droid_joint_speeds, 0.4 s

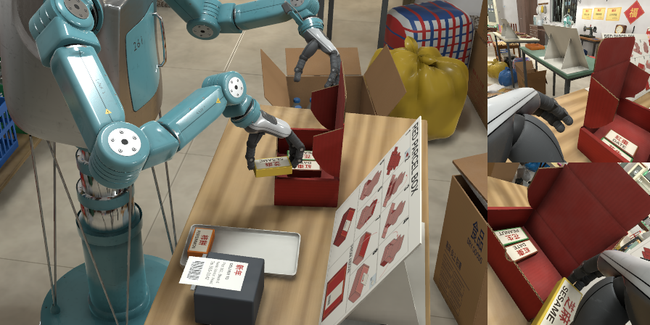R joints 52 47 -66 122 34 -70 48, 453 -144 119, 0 0 -100, 93 38 0, 75, tips 15 2 125, 21 93 126, 5 93 125. L joints 27 29 -8 94 75 -73 9, 502 180 154, -22 -67 -71, -95 31 0, 68, tips 15 -5 124, 21 -88 125, 4 -88 125. Torso joints 327. Base. Camera 660 -1488 1020, -16 82 -55, 98 20 0

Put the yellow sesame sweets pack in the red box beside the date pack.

[0.07, -0.81, -0.07, -0.48, -0.44, -0.55, 0.48, 0.37, -0.004, 0.000, -0.001, 0.000, 0.000, 0.000, 0.000, 0.000, 0.000, 0.00, 0.00, 0.00, 0.00, 0.00, 0.00, 0.00, 0.29, 0.000, 0.000, 0.000, 0.000, 0.000, 0.000, 0.000, 0.000, 0.000, 0.000, 0.000, 0.000, 0.000]
